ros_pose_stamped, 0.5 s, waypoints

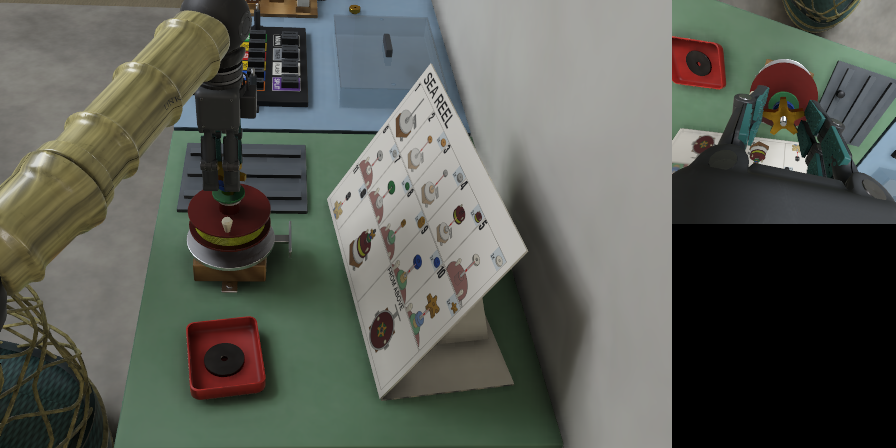R 587 77 183, 0 -1 -100, -28 96 -1, 49. Camera 926 -758 881, -15 73 -67, 97 25 6
pose: {position: {x: 0.5868, y: 0.0766, z: 0.1827}, orientation: {x: 0.140, y: -0.990, z: 0.003, w: 0.001}}
gripper: {position: 0.0495}

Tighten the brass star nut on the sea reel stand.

pose: {position: {x: 0.5868, y: 0.0844, z: 0.1814}, orientation: {x: -0.386, y: -0.922, z: 0.002, w: 0.002}}
gripper: {position: 0.0396}
